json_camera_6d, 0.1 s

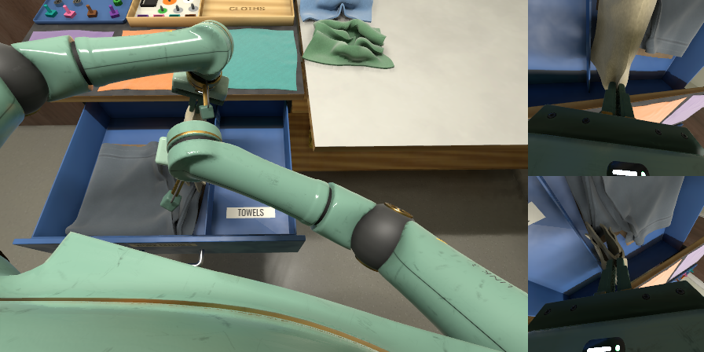R -170 -37 552, -36 -2 93, -92 -19 -35, 5. L -171 -172 627, -36 25 90, -93 -18 -33, 4. Base. Head 14 63. Camera 1288, 0 -45 -89
{"right": {"position": [-0.170, -0.037, 0.552], "rotation": [-0.184, 0.982, -0.049, -0.916, -0.189, -0.353], "gripper": 0.005}, "left": {"position": [-0.171, -0.172, 0.627], "rotation": [-0.077, 0.951, -0.301, -0.928, -0.178, -0.327], "gripper": 0.004}, "base": [0.000, 0.000, 0.000], "head": [0.251, 1.101]}

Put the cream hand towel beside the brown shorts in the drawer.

{"right": {"position": [-0.161, -0.034, 0.556], "rotation": [-0.172, 0.984, -0.049, -0.920, -0.178, -0.350], "gripper": 0.004}, "left": {"position": [-0.162, -0.169, 0.631], "rotation": [-0.077, 0.951, -0.300, -0.927, -0.180, -0.330], "gripper": 0.000}, "base": [0.000, 0.000, 0.000], "head": [0.248, 1.099]}
